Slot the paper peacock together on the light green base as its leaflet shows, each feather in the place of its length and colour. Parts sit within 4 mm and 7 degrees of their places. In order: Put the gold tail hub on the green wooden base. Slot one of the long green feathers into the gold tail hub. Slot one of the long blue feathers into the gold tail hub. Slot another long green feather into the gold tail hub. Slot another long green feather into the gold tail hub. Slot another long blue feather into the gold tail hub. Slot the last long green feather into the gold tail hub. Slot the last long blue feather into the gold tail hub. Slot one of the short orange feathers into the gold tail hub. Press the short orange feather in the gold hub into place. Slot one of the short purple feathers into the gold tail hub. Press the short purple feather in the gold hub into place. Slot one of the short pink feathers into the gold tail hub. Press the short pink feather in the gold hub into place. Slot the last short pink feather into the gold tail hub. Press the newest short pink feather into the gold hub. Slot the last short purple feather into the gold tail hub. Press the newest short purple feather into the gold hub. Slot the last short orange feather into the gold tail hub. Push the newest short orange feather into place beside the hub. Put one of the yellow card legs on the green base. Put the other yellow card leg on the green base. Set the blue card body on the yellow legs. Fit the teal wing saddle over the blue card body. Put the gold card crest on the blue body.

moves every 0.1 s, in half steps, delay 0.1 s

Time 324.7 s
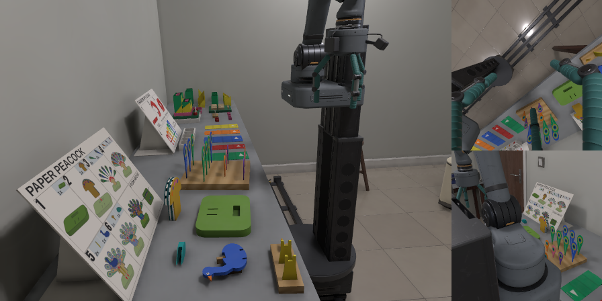C519 R582544471500600500504500400128e581448525

hold
B500502498
B500508493
B500516485
B500524477
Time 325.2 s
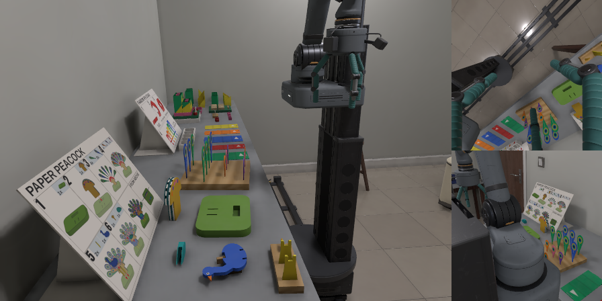C519 R581544469500600500502500400128e580448524

B499532470
B497539464
B496546457
B495552452
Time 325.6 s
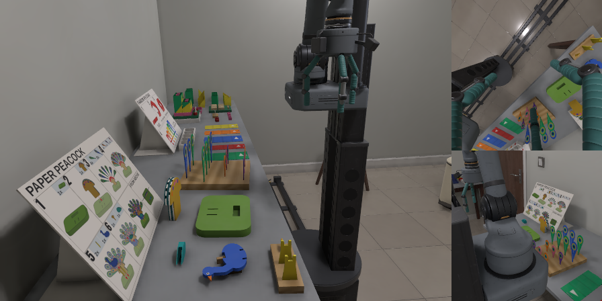C519 R570544457500600500493500400128e575448513

B493558448
B489562444
B485564441
B483566439
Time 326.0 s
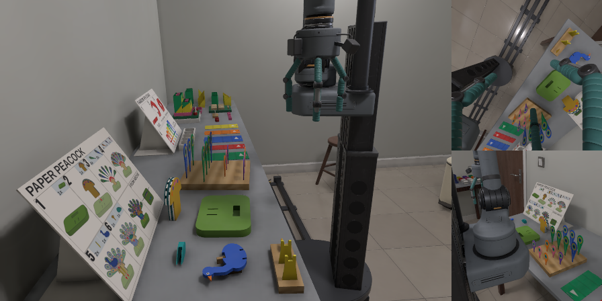C519 R552544437500600500476500403128e567448493

B479566438
B475565438
B474563440
B472559442
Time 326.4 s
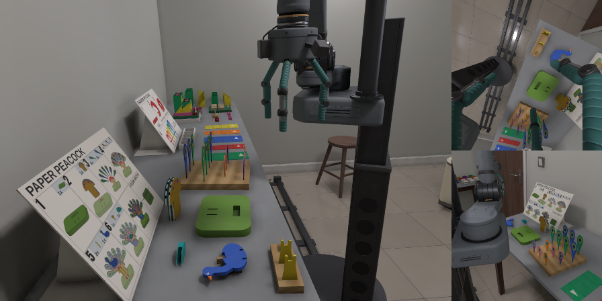C519 R533544418500600500458500409128e558448471

B470555444
B470549447
B471543452
B473538457
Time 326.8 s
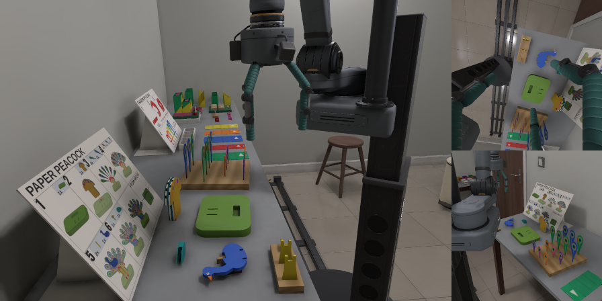C519 R519544405500600500444500417128e551448452

B476532463
B479525469
B483519476
B488513483
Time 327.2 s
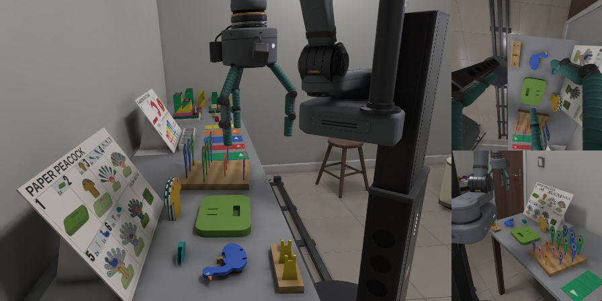C519 R511544398500600500435500424128e547448441

B494507491
hold
hold
hold
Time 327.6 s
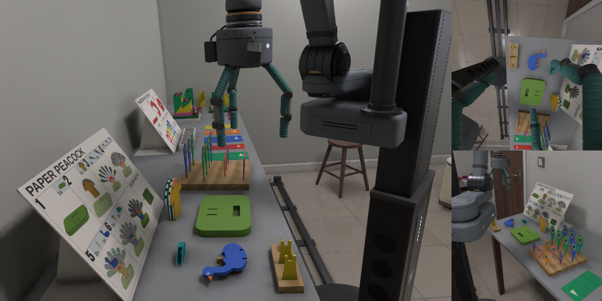C519 R509544397500600500433500425128e546448438

hold
hold
hold
hold
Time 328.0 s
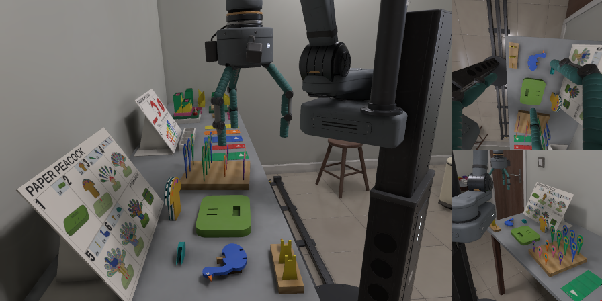C519 R509544397500600500433500425128e546448438

hold
R500508500e500508500
R500522500e500522500
R500536500e500536500
